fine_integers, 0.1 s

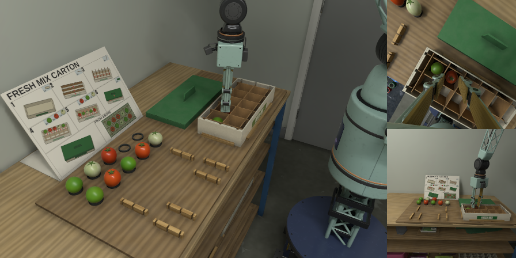R 544 234 99, 0 0 -100, 39 -92 0, 48. Base. Camera 161 1184 695, 39 -72 -58, -88 -48 1
54444,23366,9886,30767,6302,29,4789,0,0,0

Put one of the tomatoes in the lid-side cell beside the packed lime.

54447,23375,9884,30761,6317,6,4999,-2,0,0
